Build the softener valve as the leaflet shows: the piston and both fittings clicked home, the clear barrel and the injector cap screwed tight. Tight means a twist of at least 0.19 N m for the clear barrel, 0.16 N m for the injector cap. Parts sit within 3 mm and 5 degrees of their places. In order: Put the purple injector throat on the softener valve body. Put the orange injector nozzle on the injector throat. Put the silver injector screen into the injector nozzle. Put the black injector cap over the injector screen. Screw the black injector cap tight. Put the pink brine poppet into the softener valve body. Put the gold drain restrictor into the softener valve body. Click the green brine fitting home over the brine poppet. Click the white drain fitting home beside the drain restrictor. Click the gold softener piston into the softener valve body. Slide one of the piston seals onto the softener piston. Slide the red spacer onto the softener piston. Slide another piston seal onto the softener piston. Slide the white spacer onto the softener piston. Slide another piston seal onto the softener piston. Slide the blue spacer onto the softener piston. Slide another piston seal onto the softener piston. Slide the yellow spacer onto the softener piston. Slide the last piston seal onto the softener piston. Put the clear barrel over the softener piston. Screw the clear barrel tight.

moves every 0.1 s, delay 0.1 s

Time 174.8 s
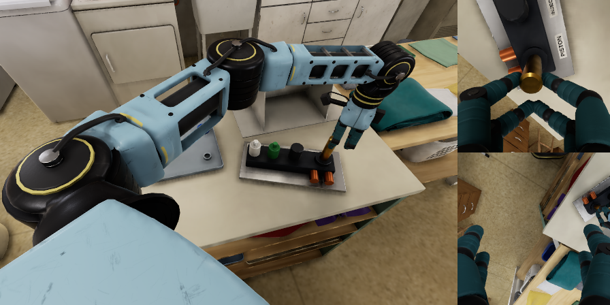C552 R618526280500600500431500572112t519434631i519566631m481566631r481434631e580502220 L574613345498600495548505588019t519515631i519480632m481495627r481505627e500552330 E546552

Lt500503500i500497500m500497500r500503500
Lt500505500i500495499m500495500r500505500
Lt500509500i500492499m500487502r500513502
L499501499t500510500i500496499m500486503r500514503
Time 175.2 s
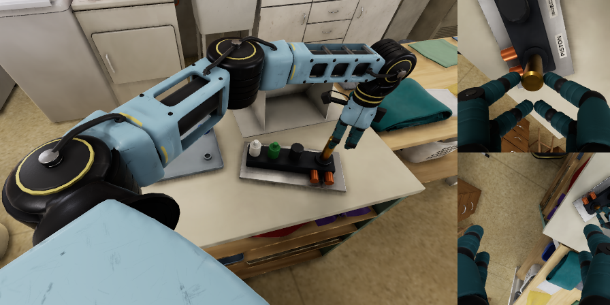C552 R618526281500600500431500572112t519434631i519566631m481566631r481434631e581502221 L575612345498600495548505588029t519521631i519475632m481489628r481511628e501552331 E546552

Lt500505500i500499500m500487503r500513503
Lt500501500i500502500m500492502r500508502
Lm500495501r500505501
hold
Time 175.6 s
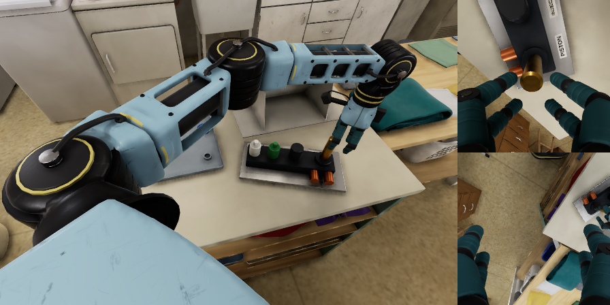C552 R618526281500600500431500572112t519434631i519566631m481566631r481434631e581502221 L575612345498600495548505588035t519526631i519474631m481477631r481523631e501552330 E546552

hold
L499499499
Lm500499500
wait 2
L498486499
L495472499500499500500
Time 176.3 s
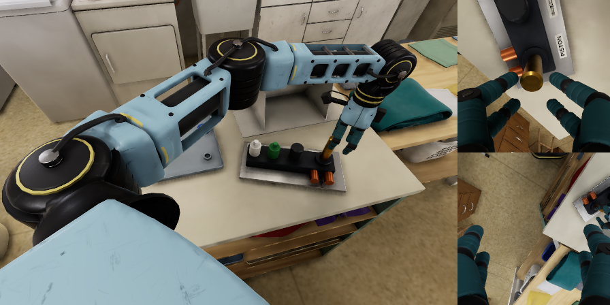C552 R618526281500600500431500572112t519434631i519566631m481566631r481434631e581502221 L575612345497600495548505588035t519525631i519475631m481475631r481524631e501552330 E546552

L478463498500497500500
L458464496500494500500t500503500i500497500m500496500r500504500
L437480496501492500500
L424497497500490500500t500503500
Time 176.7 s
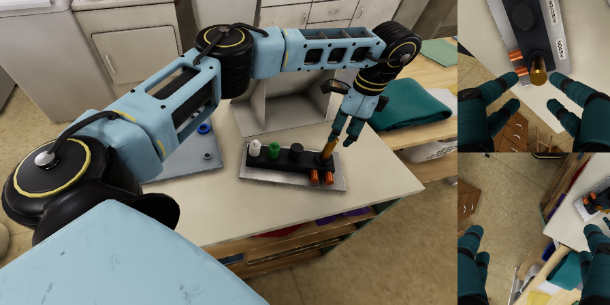C552 R618526281500600500431500572112t519434631i519566631m481566631r481434631e580502221 L567601345498600496544504590037t519527631i519474631m481474631r481526631e488547337 E546552

L418511499500488500500r500502500
L417518502499488500500
L418521507500487501500
L419523512500487501500
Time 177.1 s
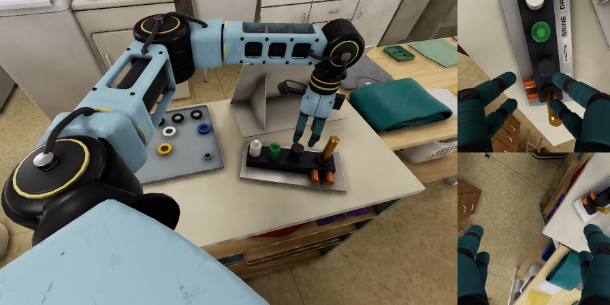C552 R618526281500600500431500572112t519434631i519566631m481566631r481434631e581503221 L542604345500600497532503595041t519529631i519472631m481471631r481528631e461549343 E546552

L421524518500487501500
L423524524500487501500
L426524532500486501500
L429523538500486501500
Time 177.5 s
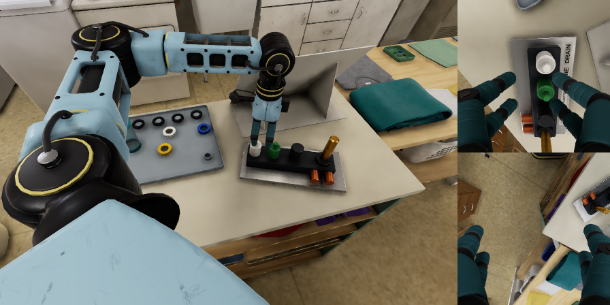C552 R618526281500600500431500572112t519434631i519566631m481566631r481434631e581503221 L516612352501600498518502598041t519529631i519472631m481471631r481528631e438551339 E546552

L433523544501486501500
L437523549501486501500
L442522554501487501500
L446521558501487501500
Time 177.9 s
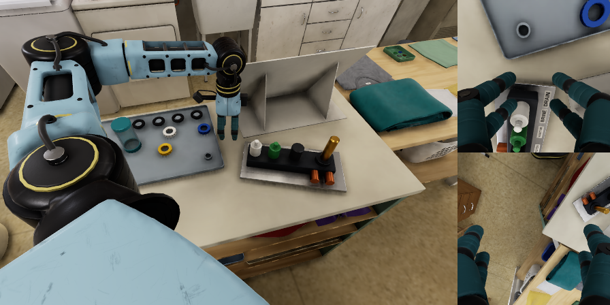C552 R618526281500600500431500572112t519434631i519566631m481566631r481434631e582503221 L494620367501600498502502600041t519529631i519472631m481471631r481528631e426552333 E546552

L451521563502487501500
L455520566502487501500
L459519567502488501500e525503515
L464518564502489501500e535506518
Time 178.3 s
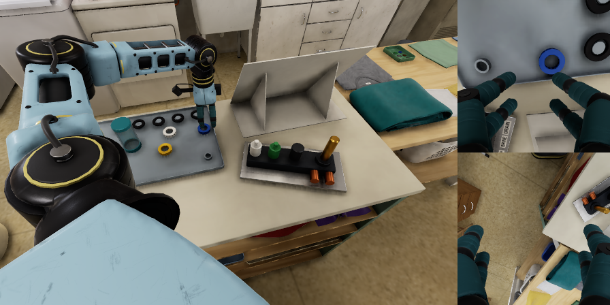C552 R618526281500600500431500572112t519434631i519566631m481566631r481434631e582503221 L478627388501600498487502599041t519529631i519472631m481471631r481528631e429554335 E546552

L472513555503491501500
L480509541503494501500
L489504523503496500500
L495501510
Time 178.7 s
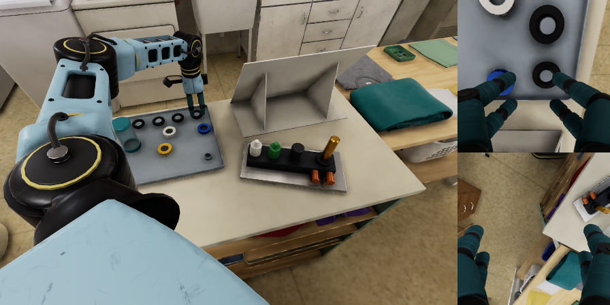C552 R618526281500600500431500572112t519434631i519566631m481566631r481434631e581503221 L469632405500600498478502597041t519529631i519472631m481471631r481529631e439556338 E546552

hold
hold
hold
hold
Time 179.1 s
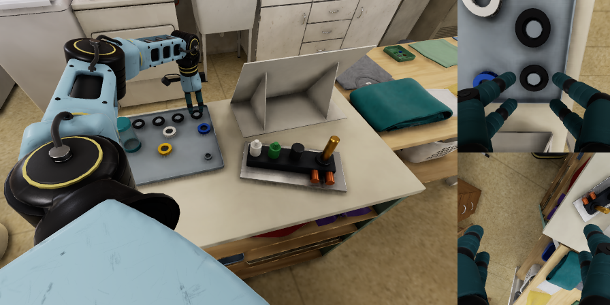C552 R618526281500600500431500572112t519434631i519566631m481566631r481434631e581503221 L468632407501600500476500597041t519529631i519472631m481471631r481529631e439556339 E546552

hold
hold
L501498498
hold
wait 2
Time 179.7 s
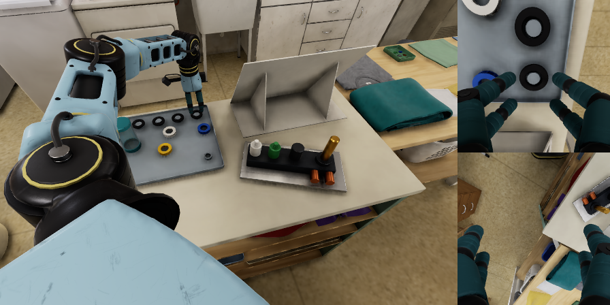C552 R618526281500600500431500572112t519434631i519566631m481566631r481434631e581503221 L468632407501600500476500597041t519529631i519472631m481471631r481529631e439556339 E546552

L501512499
L501523499500500501500
L501529499
L500526498t500494500i500506500m500506500r500494500
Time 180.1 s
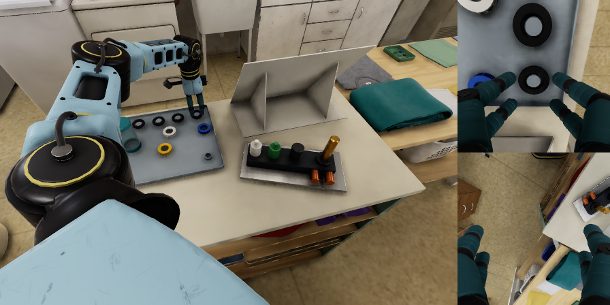C552 R618526281500600500431500572112t519434631i519566631m481566631r481434631e581503221 L468638408500600500476500597041t519529631i519472631m481471631r481529631e442558340 E546552

L500517498t500489500m500511500r500489500
Li500506500
Lt500495500i500506500m500505500r500495500
Lt500498499i500506499m500504499r500497499
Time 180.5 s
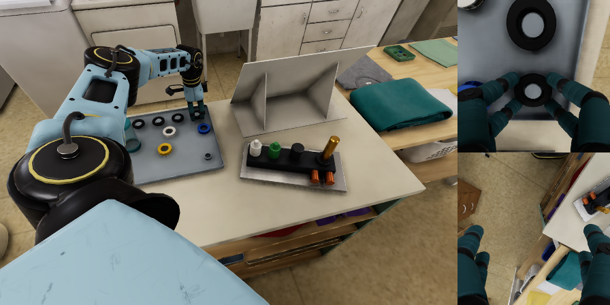C552 R618526281500600500431500572112t519434631i519566631m481566631r481434631e581503221 L468642408500600500476500597029t519521632i519476632m481478632r481521631e444560340 E546552

Lt500492497i500513496m500513496r500489496
Lt500487495i500520492m500520492r500481492
Lt500485494i500522491m500522491r500479491
L500497498t500486495r500480492
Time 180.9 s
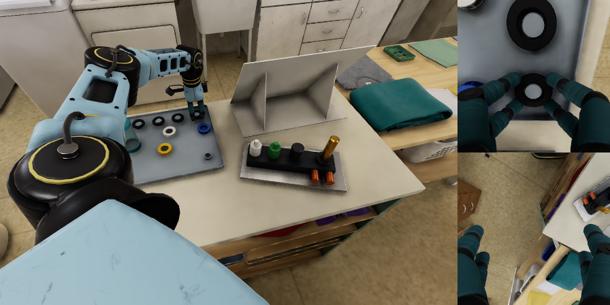C552 R618526281500600500431500572112t519434631i519566631m481566631r481434631e581503221 L468643407500600500476500597026t519520630i519478631m481480631r481520630e444560340 E546552

L500487497m500520493
L502473494r500481493
L508460480500502500500
L515454464
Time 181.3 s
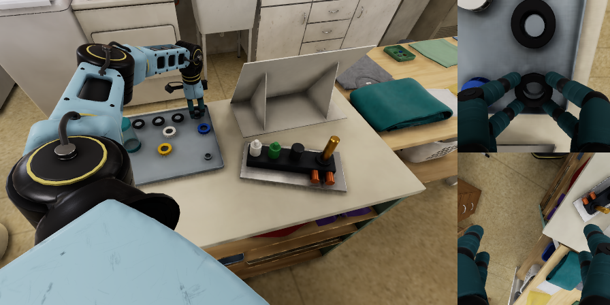C552 R618526281500600500431500572112t519434631i519566631m481566631r481434631e581503221 L469636406500600500477500597026t520520630i519478631m481481631r481519630e439557339 E546552

L523459447500504500500
L529468436500504500500
L535477431499505500500
L540481430499505500500
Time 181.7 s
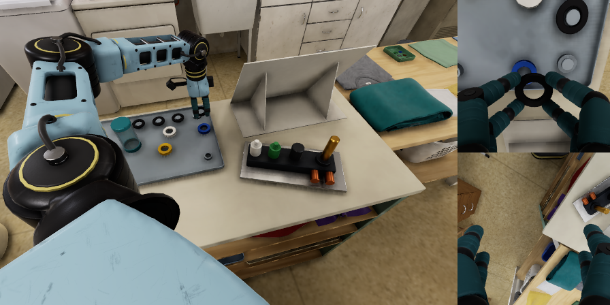C552 R618526281500600500431500572112t519434631i519566631m481566631r481434631e582503221 L478625388499600501481498598026t520520630i519478631m481481631r481518630e426552333 E546552

L545482433498506499500
L549482435498506499500
L554481440498506500500
L558481444499506500500e528497517
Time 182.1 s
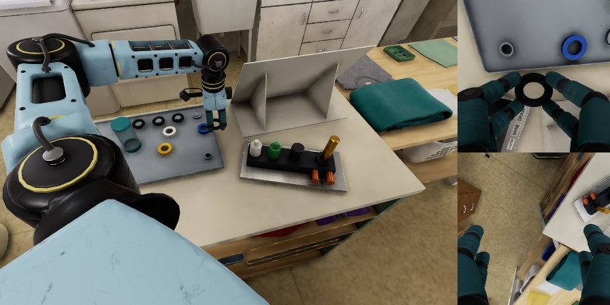C552 R618526281500600500431500572112t519434631i519566631m481566631r481434631e581503221 L494619367500600501487499599026t520520630i519478631m481481631r481518630e426552333 E546552

L563480450499506500500r501483494e539495521
L567480456499506500500
L571481463499506500500
L574481469499506499500
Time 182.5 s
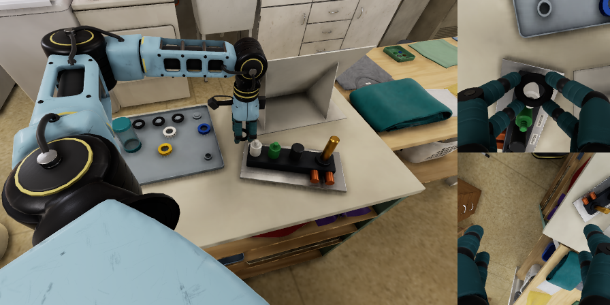C552 R618526281500600500431500572112t519434631i519566631m481566631r481434631e581503221 L515613352499600501494499600026t520520630i519478631m481481631r481519630e440551340 E546552

L576482476499506499500
L577481481499506499500i501522491m501518492r501483493
L578482488500506499500e578491500
L579482492500505499500e579492493
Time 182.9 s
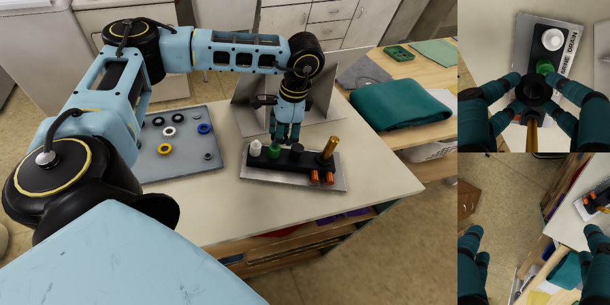C552 R618526281500600500431500572112t519434631i519566631m481566631r481434631e581503221 L540607346499600499501501600026t520520630i519478631m481481630r481519630e464549343 E546552

L577483497501505499500t498487496i501522492m501518493r501483494e578491485
Re501501502 L573484500501505499500i501522491m501518493r501483493e574495479
L560487501i501522491m501518493r501483493
L544490501501503498500i501522491m501518493r501483493
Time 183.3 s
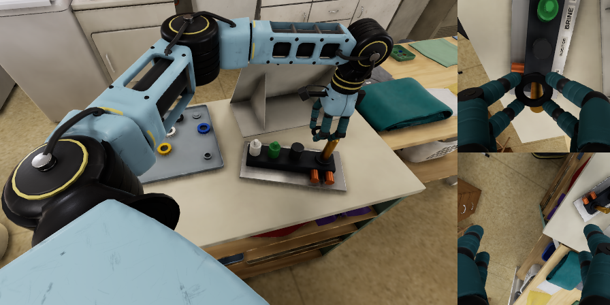C552 R618526281500600500431500572112t519434631i519566631m481566631r481434631e581503221 L564602346498600499506501600027t519521631i519478631m481481630r481519630e488546337 E546552

L525495500i501522491m501518493r501483493
Li501522491m501518493r501483493
Li501522491m501518493r501483493
Lt499490497i501515495m501512496r501489497
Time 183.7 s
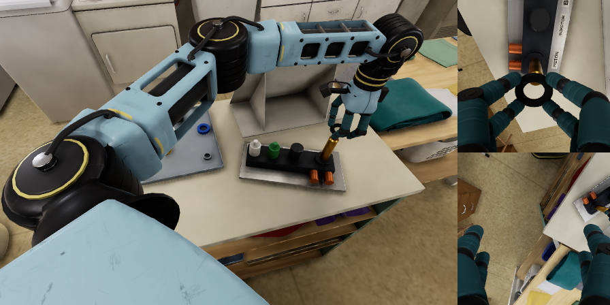C552 R618526281500600500431500572112t519434631i519566631m481566631r481434631e581502221 L571601346500600500508500600027t519521631i519478631m481481630r481519630e495546334 E546552

L499499500i501515495m501511496r501489497
Li501516494m501512496r501489496
L500505500i501516495m501512496r501488496
L500515501501500501500i501516495m501512496r501488496
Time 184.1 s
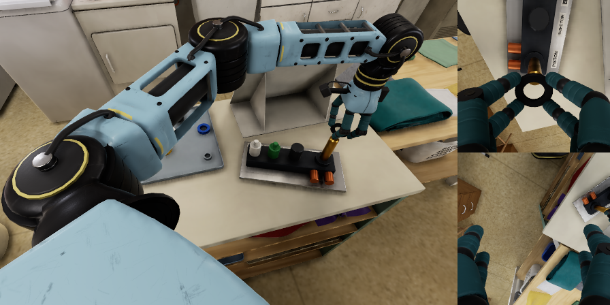C552 R618526281500600500431500572112t519434631i519566631m481566631r481434631e581503221 L571601346500600500508500600027t519521631i519478631m481480630r481519631e495546334 E546552

L499522501501500502500i501516495m501512496r501488496
L499522500i501516495m501512496r502488496
L499518499i502516495m502512496r502488496
L499515499i502516495m502512496r502488496
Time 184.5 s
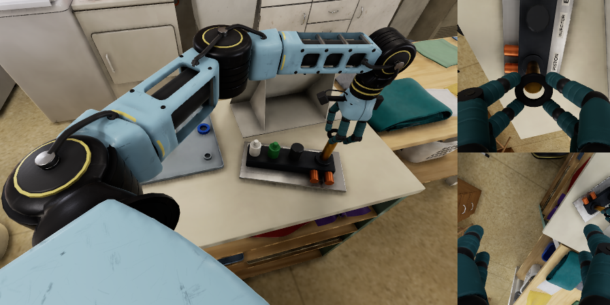C552 R618526281500600500431500572112t519434631i519566631m481566631r481434631e581503221 L571608347498600501508499600027t519521631i519478631m481480630r481519631e496549333 E546552

L499518499i502516495m502512496r502488496
L499526499i502516495m502512496r502488496
L499535499t499489497i502517494m502513496r502487496
L499540499i502517494m502513496r502487496
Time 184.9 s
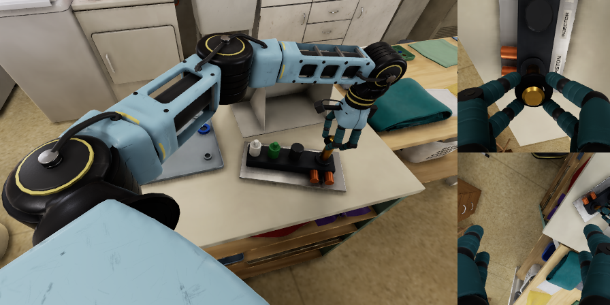C552 R618526281500600500431500572112t519434631i519566631m481566631r481434631e581503221 L571616347498600501508499600027t519521631i519478631m481480630r481519631e497553333 E546552

L499540499i502518493m502514495r502486495
L499536499t499487495i502520492m502517494r502484494
L499526499t499486495i502521492m502518493r502483493
L499515499t499489496i502518494m502514495r502487495
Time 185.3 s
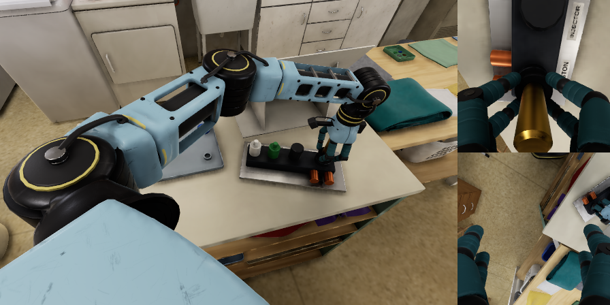C552 R618526281500600500431500572112t519434631i519566631m481566631r481434631e581503221 L571628347498600501508499600027t519521630i519478631m481480630r481519630e498559332 E546552

Li502518494m502514495r502487495
Li502518494m502514495r502487496
Li502518494m502514495r502487496
Lt499490497i502516495m502512496r502489496
Li502516495m502512496r502489496
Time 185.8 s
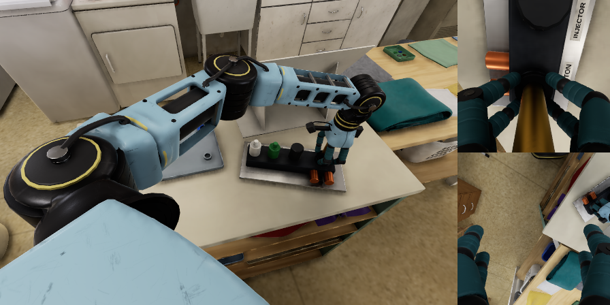C552 R618526281500600500431500572112t519434631i519566631m481566631r481434631e581503221 L571630347498600501508499600027t519521630i519478631m481480630r481519630e498559332 E546552

Li502516495m502512496r502489496
L498499499i502516495m502512496r502489496
Li502516495m502512496r502489496
Li502516495m502512496r502488496
L498499499i502516495m502512496r502488496
Li502516495m502512496r502488496
Li502516495m502512496r502488496
Li502516494m502512496r502488496
Lt499493498i502512496m502509497r502491497
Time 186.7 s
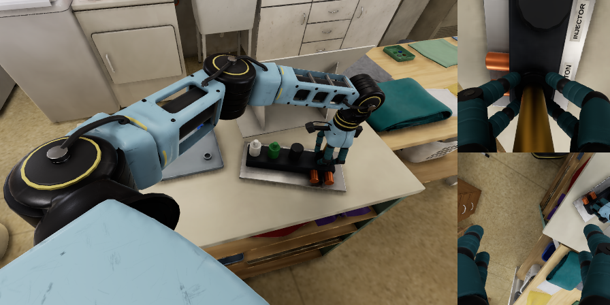C552 R618526281500600500431500572112t519434631i519566631m481566631r481434631e581503221 L571630347498600501508499600027t519521630i519477631m481480630r481519630e497559332 E546552

Lt500497499i501504499m501503499r501497499
Lt500501500i500499500m500499500r500501500
Lt500503500i500497500m500497500r500503500
Lt500505500i500495500m500495500r500505500
Lt499508500i500493500m500491500r500510500
Lm500493500r500510500
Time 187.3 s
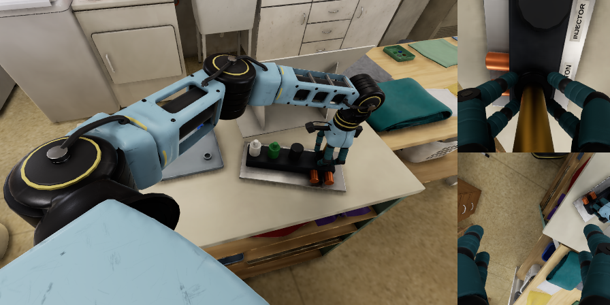C552 R618526281500600500431500572112t519434631i519566631m481566631r481434631e581503221 L571630347498600501508499600036t519525631i519473631m481476631r481523631e497559332 E546552

Li500498500r500506500
L499497499r500502500
L499487499
L499472499
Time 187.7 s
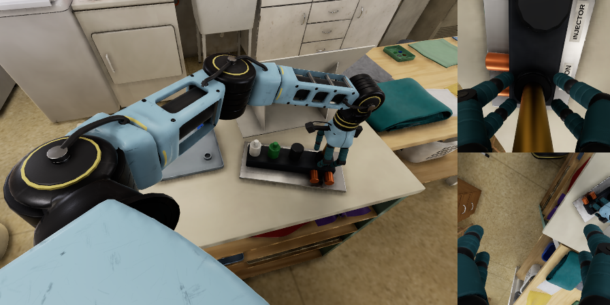C552 R618526281500600500431500572112t519434631i519566631m481566631r481434631e581503221 L571630347498600501508499600044t518530631i519470631m481470631r481530631e497559332 E546552

L499452499
L495438499t500501501i500499500m500499501r500501501
L478442498
L457456497m500499500r500501500
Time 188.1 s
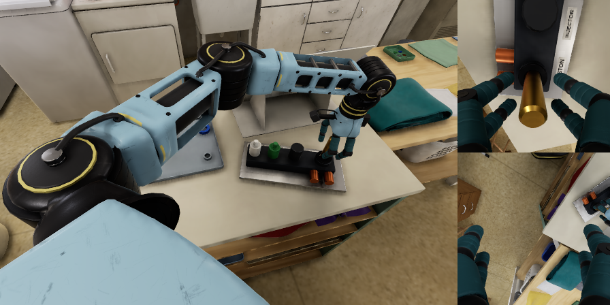C552 R618526281500600500431500572112t519434631i519566631m481566631r481434631e581503221 L570614347499600501508499600045t518531631i519470631m481470631r481531631e493551335 E546552

L437479497
L425496497
L419507496
L417511495
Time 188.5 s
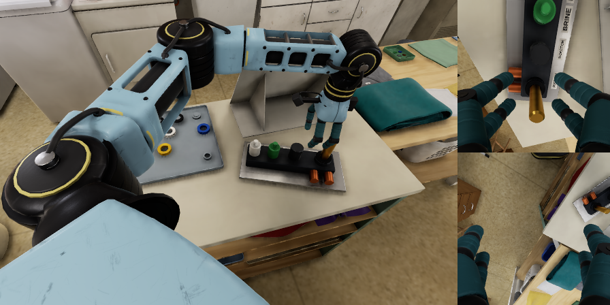C552 R618526281500600500431500572112t519434631i519566631m481566631r481434631e581503221 L551607346500600502508498600046t518531631i519469631m481469631r481531631e471549342 E546552

L417513495
L418513495
L418514494
L418514494499500501500
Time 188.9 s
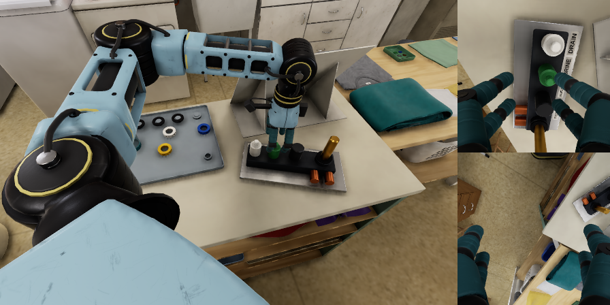C552 R618526281500600500431500572112t519434631i519566631m481566631r481434631e581503221 L524611345500600502508498600046t518531631i519469631m481469631r481531631e445551341 E546552

L417514495
L418513495
L418513494499500501500
L418513494e436498445
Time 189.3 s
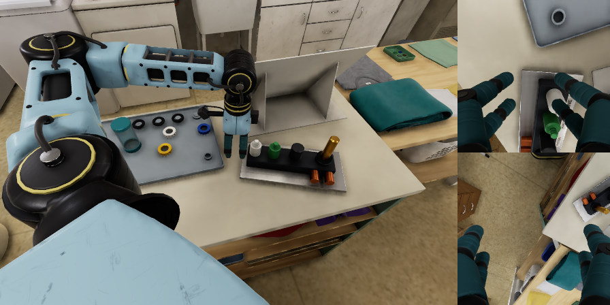C552 R618526281500600500431500572112t519434631i519566631m481566631r481434631e581503221 L498616344500600502508498600046t518531631i519469631m481469631r481531631e420551329 E546552

Re500502502 L418513494e442499438
L418513494499500501500e449498433
L418513494e457496430
L418513494e466494430
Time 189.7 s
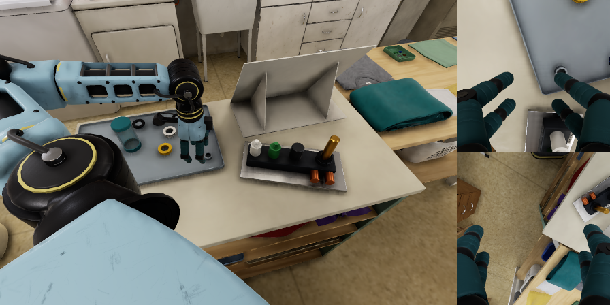C552 R618526281500600500431500572112t519434631i519566631m481566631r481434631e582503221 L471620343500600501508499600046t518531631i519469631m481469631r481531631e401550307 E546552

L418513494e475491433
L419513495e482491437
L418513495e489490444
L418513495e493492449
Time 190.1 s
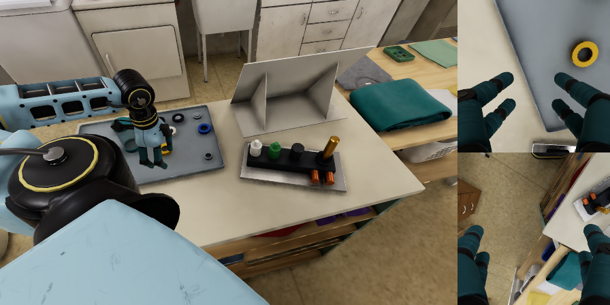C552 R618526281500600500431500572112t519434631i519566631m481566631r481434631e582503222 L444625342500600500508500600046t518531631i519469631m481469631r481531631e394548285 E546552

L418512494500500500500e498484461
L419513494e502471477
L421512495e505462492
L426510496e506464502
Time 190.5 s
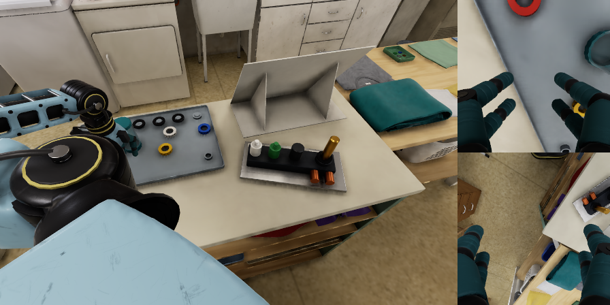C552 R618526281500600500431500572112t519434631i519566631m481566631r481434631e582503222 L418629341501600499508500600046t518531631i519469631m481469631r481531631e394540276 E546552

L438507497e506472507
L453505497e504482507
L472503497e503489506
L487501498
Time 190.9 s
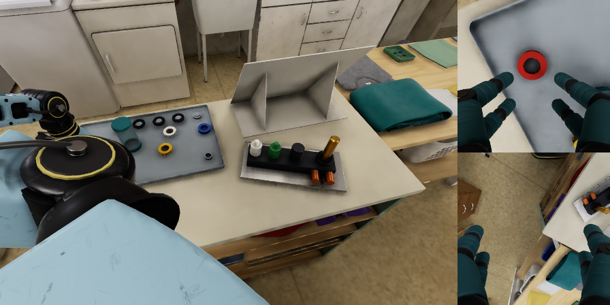C552 R619526281500600500431500572112t519434631i519566631m481566631r481434631e582503222 L398632340501600500508500600046t518531631i519469631m481469631r481531631e396533277 E546552

hold
hold
hold
hold
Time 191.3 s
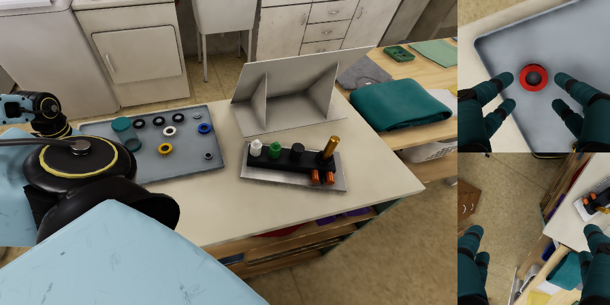C552 R619526281500600500431500572112t519434631i519566631m481566631r481434631e582503222 L396632340500600500508500600046t518531631i519469631m481469631r481531631e396532278 E546552

hold
hold
hold
L501499498
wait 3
L500512499
L501524499
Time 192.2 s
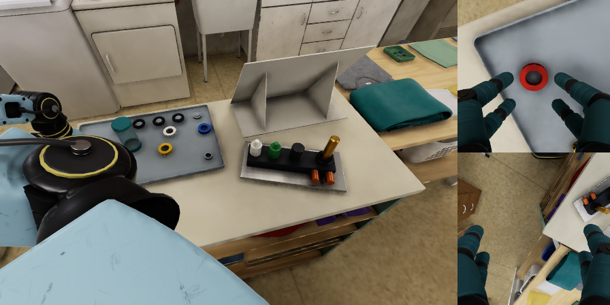C552 R619526281500600500431500572112t519434631i519566631m481566631r481434631e582503222 L396633340500600500508500600046t518531631i519469631m481469631r481531631e396532278 E546552

L501531499
L501527499t500494500i500506500m500506500r500494500
L501518499t500487500i500512500m500512500r500488500
L500508498t500487500i500512500
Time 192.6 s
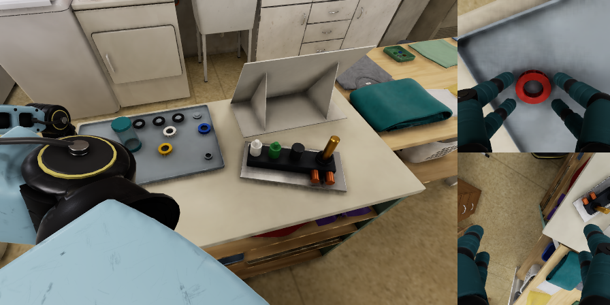C552 R619526281500600500431500572112t519434631i519566631m481566631r481434631e582503222 L397642340500600500508500600036t518526632i519473631m481473631r481527631e395536283 E546552

Lt500498500i500503500m500502500r500498500
Lt500495498i500508498m500508498r500493498
Lt500491496i500513495m500514495r500487495
L501498499t500488495i500517493m500518494r500482494
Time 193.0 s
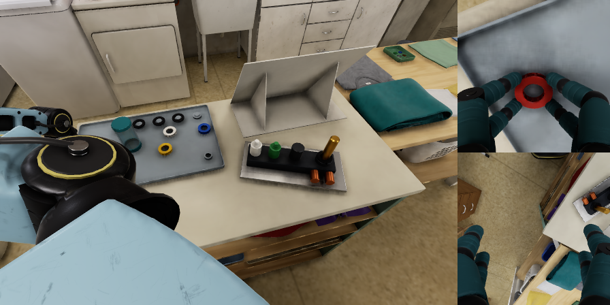C552 R619526281500600500431500572112t519434631i519566631m481566631r481434631e582503222 L396643340500600500508500600023t518520631i519481630m481480630r481520630e395536283 E546552

L505488499i500515494e500496495
L512478499t500491497m500515495r500485495e501491491
L531472500r500486495e503485494
L551472501e504485500
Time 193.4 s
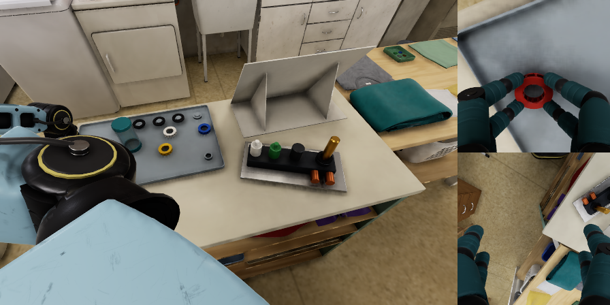C552 R619526281500600500431500572112t519434631i519566631m481566631r481434631e582503222 L400638340500600500508500600021t519518630i519481630m481481630r481519630e396533281 E546552

L567475502e504489508
L575479502e504493516
L578482502e504498523
L579483501e505504529
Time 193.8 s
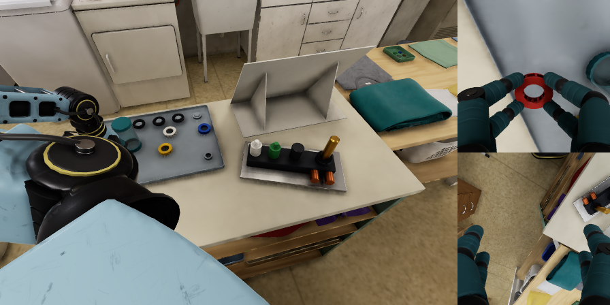C552 R619527281500600500431500572112t519434631i519566631m481566631r481434631e582503222 L423631341499600500508500600021t519518630i519481630m481481630r481519630e397530285 E546552

L579483501e505509533
L579483501e508514540
L579483502e511519546
L579483502e515524551
